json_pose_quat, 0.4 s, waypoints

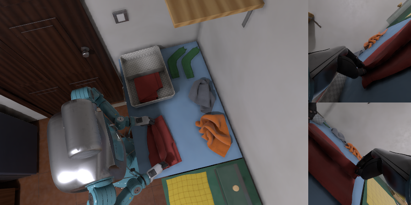R 348 -188 848, 52 12 -85, 83 19 53, 0, tips 15 44 122, 21 56 125, 4 55 125. L 367 93 839, 52 -5 -85, -85 9 -53, 1, tips 16 -34 125, 22 -50 126, 9 -51 126. Base. Camera 358 -256 2044, 5 37 -93, 95 -32 -7
{"right": {"position": [0.348, -0.188, 0.848], "rotation": [0.173, 0.599, 0.751, 0.217], "gripper": 0.000, "thumb": [0.015, 0.044, 0.122], "index": [0.021, 0.056, 0.125], "middle": [0.004, 0.055, 0.125]}, "left": {"position": [0.367, 0.093, 0.839], "rotation": [0.184, -0.642, 0.716, -0.202], "gripper": 0.001, "thumb": [0.016, -0.034, 0.125], "index": [0.022, -0.050, 0.126], "middle": [0.009, -0.051, 0.126]}, "base": [0.000, 0.000, 0.000]}

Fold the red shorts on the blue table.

{"right": {"position": [0.341, -0.189, 0.833], "rotation": [0.151, 0.609, 0.755, 0.190], "thumb": [0.019, 0.070, 0.109], "index": [0.020, 0.035, 0.115], "middle": [0.005, 0.044, 0.120]}, "left": {"position": [0.364, 0.092, 0.830], "rotation": [0.161, -0.650, 0.721, -0.177], "gripper": 0.000, "thumb": [0.019, -0.069, 0.109], "index": [0.019, -0.027, 0.114], "middle": [0.005, -0.039, 0.119]}}
